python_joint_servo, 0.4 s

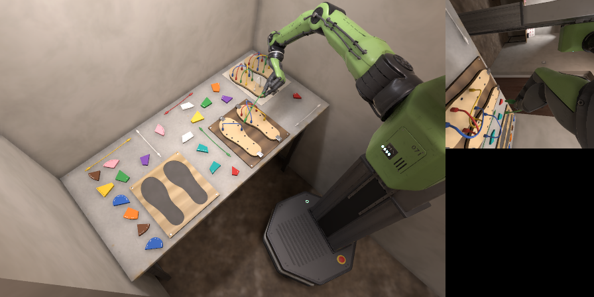R joints -64 74 53 92 -30, 151 -534 187, 74 25 -63, -21 97 14, 0, tips 14 39 125, 16 52 126, 6 44 66, -10 42 59. Torso joints 844. Base. Camera 638 126 1105, -20 -45 -87, -92 38 1
arm.servo_j([-1.116, 1.286, 0.923, 1.599, -0.521])
arm.gripper.move(0.000)
arm.move_thumb(0.014, 0.039, 0.125)
arm.move_index(0.016, 0.052, 0.126)
arm.move_middle(0.006, 0.044, 0.066)
arm.move_ring(-0.010, 0.042, 0.059)
torso.move(0.844)
base.move(0.000, 0.000, 0.000)

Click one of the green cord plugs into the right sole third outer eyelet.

arm.servo_j([-1.115, 1.286, 0.924, 1.598, -0.520])
arm.move_thumb(0.015, 0.047, 0.123)
arm.move_index(0.018, 0.043, 0.123)
arm.move_middle(0.006, 0.044, 0.067)
arm.move_ring(-0.010, 0.041, 0.059)
